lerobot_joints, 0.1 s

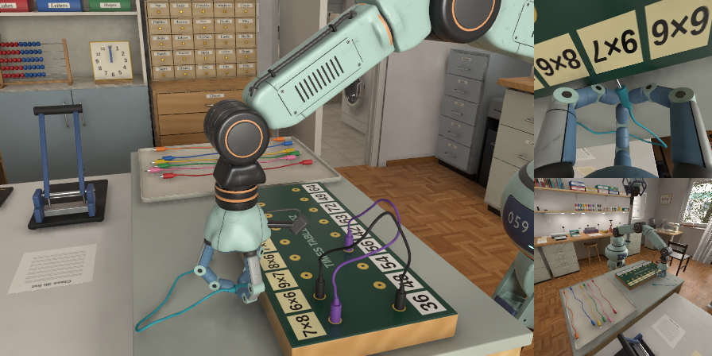R joints -4 63 54 -1 57 -41, 660 47 26, 1 -1 -100, 70 71 0, 13, tips 0 -14 131, 14 8 132, -12 6 132. Torso joints 302. Base. Camera 765 611 436, -24 -90 -37, -97 26 0
{"j1.pos": -4.2, "j2.pos": 62.7, "j3.pos": 54.0, "j4.pos": -1.3, "j5.pos": 56.8, "j6.pos": -40.7, "grip.pos": 9, "thumb_x.pos": 0.0, "thumb_y.pos": -14.0, "thumb_z.pos": 131.4, "index_x.pos": 13.8, "index_y.pos": 8.2, "index_z.pos": 132.2, "middle_x.pos": -11.8, "middle_y.pos": 5.5, "middle_z.pos": 131.5, "t1.pos": 302.2, "forward.pos": 0.0, "left.pos": 0.0, "turn_left.pos": 0.0}

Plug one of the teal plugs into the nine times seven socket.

{"j1.pos": -4.3, "j2.pos": 61.5, "j3.pos": 55.6, "j4.pos": -1.1, "j5.pos": 56.6, "j6.pos": -40.5, "grip.pos": 0, "thumb_x.pos": 0.0, "thumb_y.pos": -11.5, "thumb_z.pos": 129.5, "index_x.pos": 4.7, "index_y.pos": 3.2, "index_z.pos": 127.2, "middle_x.pos": -5.5, "middle_y.pos": 3.6, "middle_z.pos": 127.9, "t1.pos": 302.1, "forward.pos": -0.1, "left.pos": 0.0, "turn_left.pos": 0.0}
